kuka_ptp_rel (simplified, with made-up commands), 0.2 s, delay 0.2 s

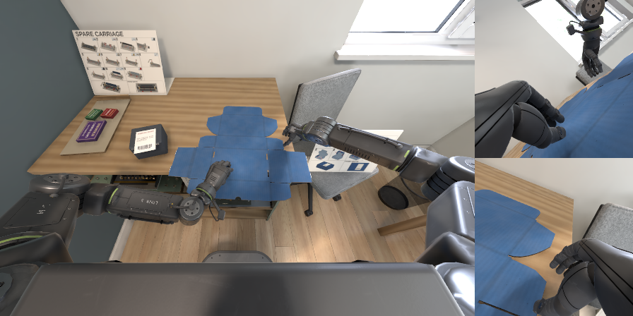R joints 66 55 -85 99 44 -43 77, 588 -207 831, 8 35 -93, 99 -17 2, 48, tips 12 9 105, 18 70 105, 4 70 105, -10 70 102, -23 71 92. L joints 55 44 -110 126 -48 -65 105, 426 28 831, 63 -33 -71, -62 34 -71, 5, tips 12 -30 104, 18 -47 107, 4 -49 105, -10 -49 102, -23 -51 92. Torso joints 679. Base. Head 0 54. Camera 126 0 1339, 58 0 -82, 0 -100 0

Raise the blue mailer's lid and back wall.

R: PTP_REL {A1 0.05, A2 -1.56, A3 1.24, A4 -3.94, A5 5.63, A6 -0.47, A7 1.82}
R: GRIP(48.0)
L: PTP_REL {A1 -1.84, A2 -0.31, A3 1.56, A4 -0.38, A5 -0.62, A6 0.60, A7 -0.79}
L: GRIP(6.4)
L: SET_index({index_x -0.1, index_y 1.7, index_z -0.5})
SET_torso({t1 0.9})
